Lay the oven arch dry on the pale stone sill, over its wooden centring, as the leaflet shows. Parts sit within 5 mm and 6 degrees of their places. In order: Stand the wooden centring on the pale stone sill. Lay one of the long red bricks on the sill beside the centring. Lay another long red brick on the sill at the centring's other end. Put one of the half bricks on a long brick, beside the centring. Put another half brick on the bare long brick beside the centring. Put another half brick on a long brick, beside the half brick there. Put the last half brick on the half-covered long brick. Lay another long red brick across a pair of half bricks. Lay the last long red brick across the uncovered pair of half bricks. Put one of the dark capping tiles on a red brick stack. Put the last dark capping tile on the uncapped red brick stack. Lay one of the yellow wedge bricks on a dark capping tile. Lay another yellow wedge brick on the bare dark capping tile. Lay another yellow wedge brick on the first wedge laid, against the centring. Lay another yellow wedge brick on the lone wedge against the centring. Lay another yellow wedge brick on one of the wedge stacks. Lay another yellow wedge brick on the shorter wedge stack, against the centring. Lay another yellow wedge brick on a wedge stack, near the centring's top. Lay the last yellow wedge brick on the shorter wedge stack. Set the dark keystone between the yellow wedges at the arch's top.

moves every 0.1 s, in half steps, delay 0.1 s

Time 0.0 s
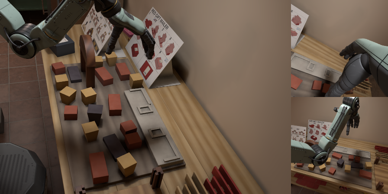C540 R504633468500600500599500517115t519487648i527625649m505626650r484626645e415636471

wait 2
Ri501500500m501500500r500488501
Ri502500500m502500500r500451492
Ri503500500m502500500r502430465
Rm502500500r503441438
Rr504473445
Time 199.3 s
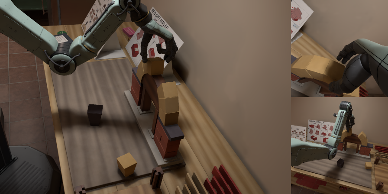C540 R531646485505598483596500528071t519511649i531601650m508601650r487548579e445654478

R490434470497528491500
R488462456497528486500
R485488447496526484500
R482510442496524484500
R481524438495522483500
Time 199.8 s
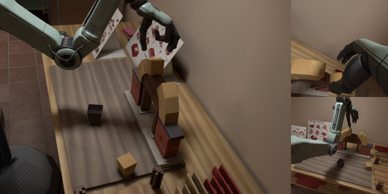C540 R529632476510597479600491503073t519510649i530602650m508602650r487548579e448650478

R480536436493522484500
R480542433492524486500
R480552428492526489500
R480560425492528491500
R480566425493530496500
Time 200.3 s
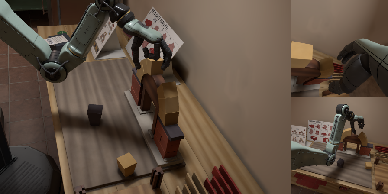C540 R523641457518594471595476482073t519510649i530602650m508602650r487548579e434664474

R481568426496530501500
R483572428497530506500
R484574429498530510500
R487578432503530514500
R488578433504530516500
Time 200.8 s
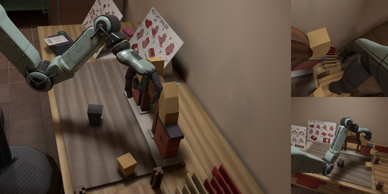C540 R518661436507593464587477456073t519510649i530602650m508602650r487548579e424672469

R488578433507530516500
R487578435510532516500
R488580436510532516500
R489582440507530513500
R491584453506526511500
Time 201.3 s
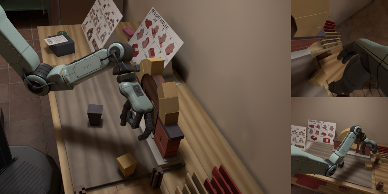C540 R513683418482595473572494431073t519510649i530602650m508602650r487548579e425671463

R493580470504522507500
R497562486500516503500
R499542496499510501500
R501520501
hold
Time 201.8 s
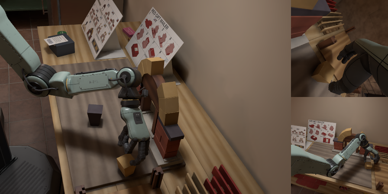C540 R511702411471594481557501418073t519510649i530602650m508602650r487548579e426670461

hold
hold
R500518500
R500538500
R497552500
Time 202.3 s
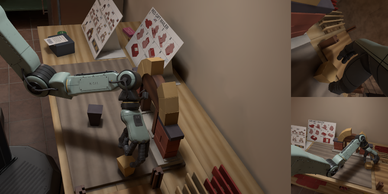C540 R512706411471594481557501418073t519510649i530602650m508602650r487548579e426670461

R500556500t500502500i500498500m500498500
R500550500t500505500i500495500m500495500
R500536500
R499518501t500505500i500495500m500495500
R500504500t500504500i500495500m500495500
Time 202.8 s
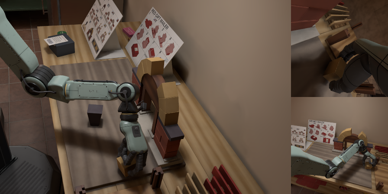C540 R511718411471594480557501418064t520514649i530598650m508597650r487548579e423672461

R500500500t500504500i500495500m500495500
Rt500504500i500495500m500495500
Rt500504500i500495500m500495500
Rt500504500i500495500m499500500
Rt499500500i501500500m500499500
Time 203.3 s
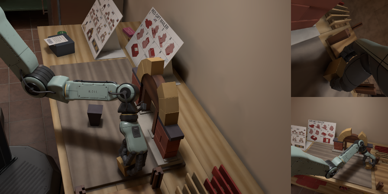C540 R512718411472594480557500418052t520519649i530591650m508591650r487548579e423672461

Rt500510498i500496499m500495498r500500499
R500496500t502521496i499491498m500489497r500500496
R499478501t503528494i499487498m499486496
R499454504501498499500r500500496
R498428516501490496500t502528494i499485497m499485496r500500497
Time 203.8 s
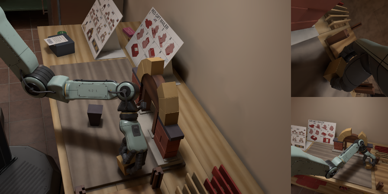C540 R511715411472594481558500418049t520522648i531590650m508590650r487548576e423672461

R494408528503480494500r500500497
R491400539504474496500m500486496r500501497
R491400545506470497500
R491400548507468496500r500501497
R491400548507466496500
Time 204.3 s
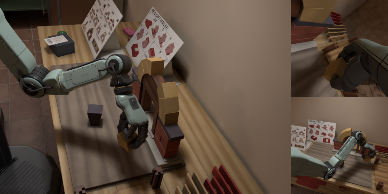C540 R510690421481596479574500433049t520521649i531589650m508589650r487549571e420674463

R496400551507466496500r500501497
R504402552510466496500
R511406557510466496500
R519410560510464499500r500501499
R527416565510464499500
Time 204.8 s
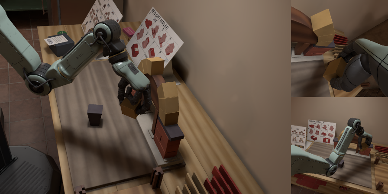C540 R511664435492598481592500461049t520521649i531589650m508589650r487551568e426670463

R536422568510464499500
R544428571510464499500
R553434571511464497500
R556442571513464499500
R558450569511464500500
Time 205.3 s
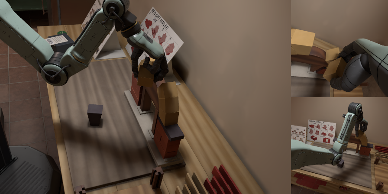C540 R523645455499599489600500494049t520521649i531589650m508589650r487551567e441658464

R559464560511464500500
R555484547511464500500
R542518520511466500500
R531546498508470500500
R519552485507480499500
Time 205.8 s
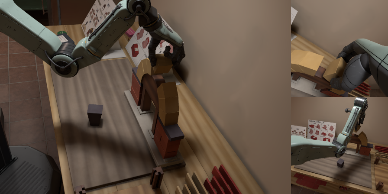C540 R536642467499600497596501528048t520521649i531589650m508589650r487551567e450646463

R510540485506490500500
R504520490503496500500
hold
hold
R500510494
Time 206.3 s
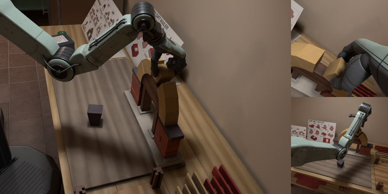C540 R539650465499600500594501535049t520521649i531589650m508589650r487551567e448648459

R502520490
R502522490
R502516493
R501508496
hold
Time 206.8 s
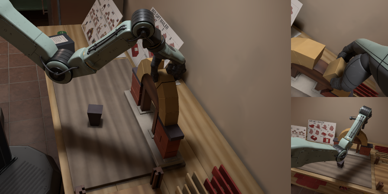C540 R539655463499600500594501535048t520521649i531589650m508589650r487551567e447650459

hold
Rt501522496i499490499m500490498
Rt500507499i500496499m500496499
R500500500t500499500i500501500m499500500
Rm500501500
Ri500501500
Rt501500500i500501500m500501500
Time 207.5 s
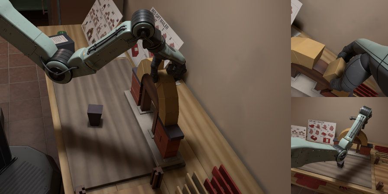C540 R539655462500600500594501535053t520519649i531591650m508591650r487551567e447650459

Rt500498500i500503500m500503500
Rt500494500i500507500m500508500r500499503
Rt500491500i500509500m500510500r500497507
Rt500494500r500497508
Rr500499507
Rr500500505
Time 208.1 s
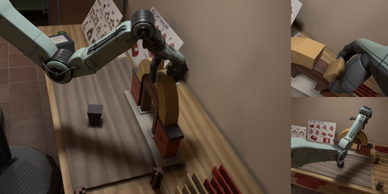C540 R539655462499600500594501535070t520511649i531600650m508601650r487548575e447650459

Rr500500504
hold
hold
hold
R500480500499496499500
R499458501497492497500
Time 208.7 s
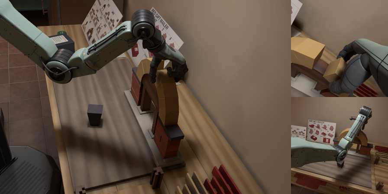C540 R539655462499600500594501535071t520511649i531600650m508601650r487548580e447650459

R497432500494486497500
R494418500493480496500i500502500m500501500
R486418503494476491500
R472434505494472489500
R459460504496470484500
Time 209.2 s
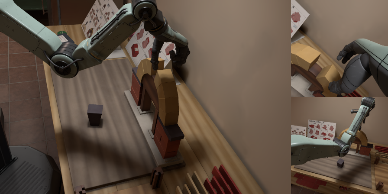C540 R538637463505600495587498549072t520511649i531602650m508602650r487548580e453642457

R452486505499470482500
R446510505503470480500
R443524505504470482500
R442534503506470483500
R439540503506470483500
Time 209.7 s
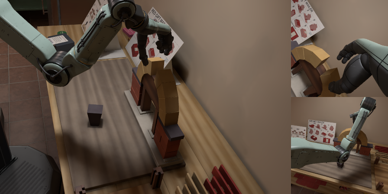C540 R525633464524597498568484571072t520511649i531602650m508602650r487548580e445651452

R436548503506470483500
R433556506504468485500
R429566508500466489500
R429574508496468490500
R431578509493470490500
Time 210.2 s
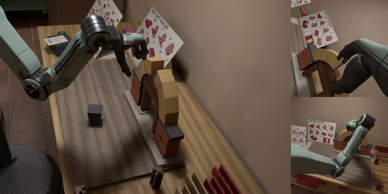C540 R508647466538592510541474587073t520511649i531602650m508602650r487548580e427667450

R432580510490472493500
R436580509487476496500
R442578509485480496500
R446576508482482496500
R446574508482482496500
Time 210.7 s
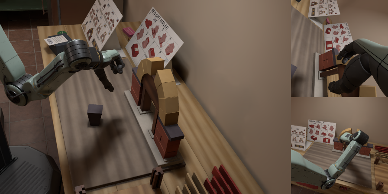C540 R491668468544589510516481597073t520511649i531602650m508602650r487548580e408679456

R448574509483484494500
R448574509485486493500
R452572508486486494500
R460568505489488494500
R476558504493494498500
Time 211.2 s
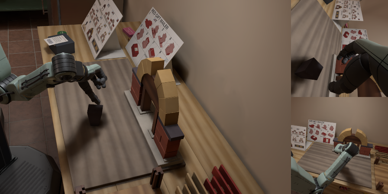C540 R476688470549587503500496600073t520511649i531602650m508602650r487548580e388686464

R490542501497498500500
R497522500
hold
hold
hold
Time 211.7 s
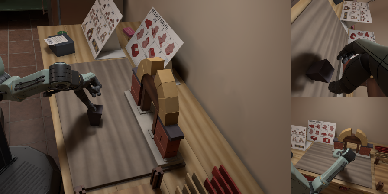C540 R473698471550587502497500600073t520511649i531602650m508602650r487548580e381688467

R500520500
R500542500
R500558500
R500562500t500502500i500498500m500498500
R499554501t500505500i500494500m500495500
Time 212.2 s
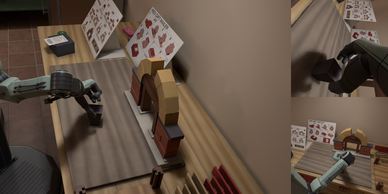C540 R473707471550587502497500600072t520511649i531602650m508602650r487548580e378688468

R499542501m500495500
R500522500t499505500i500495500m500495500
Rt499504500i500495500m500495500
Rt500504500i500495500m500495500
Rt500504500i500495500m500495500
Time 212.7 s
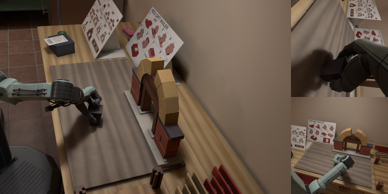C540 R473715471550587502497500600058t519517649i531594650m508594650r487548580e374688470

R500500500t500504500i500495500m500495500
Rt500504500i500495500m500495500
Ri499499500m500498500
Rt501515498i499494499m500494498r500500497
R500498500t502526495i499490498m499490496r500500496
R500480500t502528494i499487498m499488496
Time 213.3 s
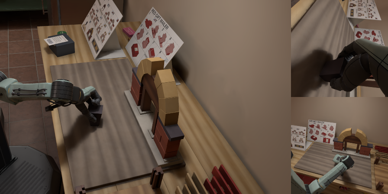C540 R473715471550587502497500600050t519521649i531590650m508590650r487548578e374688470

R501456499501502499500t502529493i499485497m499485496r500500496
R506430494506506500500
R509410492510510499500r500500497
R513404490513514499500r500501497
R514408492514516497500
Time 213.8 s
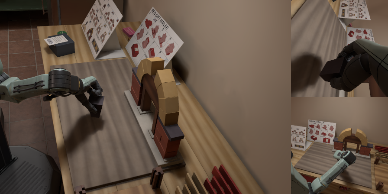C540 R475698470550586503503494600048t520522649i531589650m508589650r487548573e379688468

R514410489514516497500r500501497
R514410489514516497500
R516412490514518495500r500501497
R520412492511520494500
R527408496510522496500
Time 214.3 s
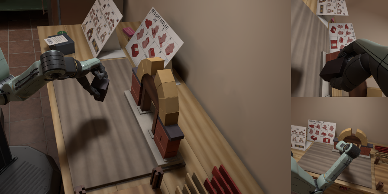C540 R479674467554584506519481596048t520522649i531589650m508589650r487550568e388686462

R535408499509524494500t501528493r500502499
R547410502504528496500
R557412504501530499500
R566416508499534499500
R573424512494536500500
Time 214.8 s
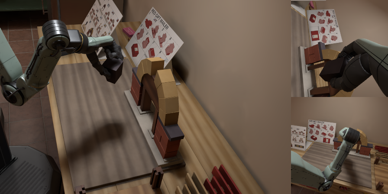C540 R492649466555583495543476587048t520521648i531589650m508589650r487552567e406680457

R576434518491536503500
R578442519491534506500
R580450519490534507500
R582456518489534508500
R579462518490534510500
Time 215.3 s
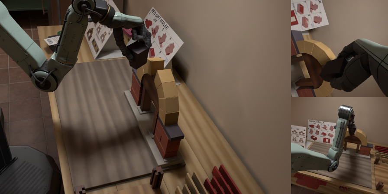C540 R514633470545585472571486569048t520521648i531589650m508589650r487552567e431666464

R576468518490534510500
R573482518491534508500
R565500515491534508500
R549532511493530507500
R531556506494526503500
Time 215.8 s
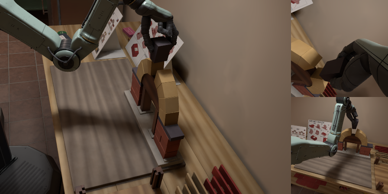C540 R533629474524586454590498543048t520522648i531589650m508589650r487552567e447651478

R513558502497518500500t500528494m500486496
R503544500499510499500
R499524499499504499500
hold
hold
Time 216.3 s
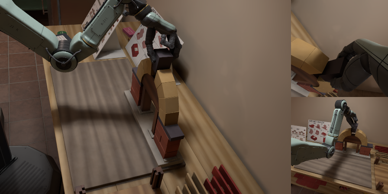C540 R535641474517585450595499531048t519521649i531589650m509589650r487552567e443655482

hold
R499514501
R499528501
R497532500
R497526500
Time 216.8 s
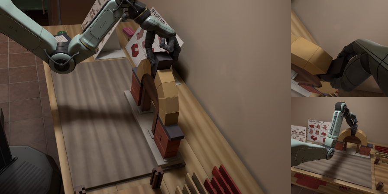C540 R535645474517585450595499531048t519521649i531589650m509589650r487552567e441657482

R499520501
R499516501
R500508500
hold
hold
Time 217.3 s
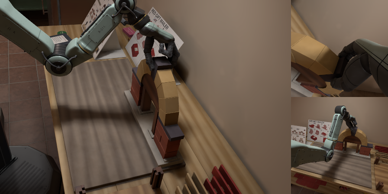C540 R535650474517585450595499531048t519521649i531589650m509589650r487552567e439660481

R499502499t501515498i499493499m500493498
Rt501500500i500500501m500499500
Rt500499500i500501500m500501500
hold
R500504500t500499500i500501500m500501500
Ri500501500
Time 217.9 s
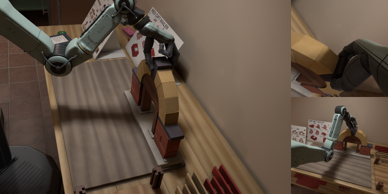C540 R535650474517585450595499531052t519519649i531590650m509591650r487552567e438660481

Rt500496500i500505500m500505500r500500501
Rt501493500i500508500m500508500r500498505
Rt501492500i500509500m500509500r500498506
Rt501495500r500499506
Rt500498500i499503500r500499506
